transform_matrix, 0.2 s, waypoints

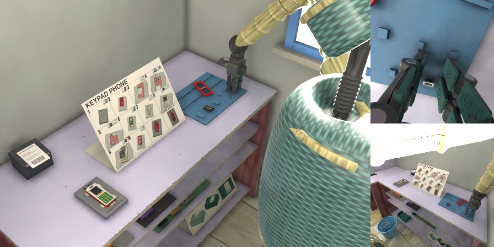R 677 -706 33, 1 0 -100, -7 -100 0, 26. Camera -106 826 1264, 43 -62 -65, -82 -58 1
matrix: 0.998 -0.068 0.007 0.677 -0.068 -0.998 -0.001 -0.706 0.007 0.000 -1.000 0.033; gripper: 0.026

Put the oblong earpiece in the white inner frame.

matrix: 0.998 -0.068 0.007 0.677 -0.068 -0.998 -0.001 -0.706 0.008 0.001 -1.000 0.033; gripper: 0.013
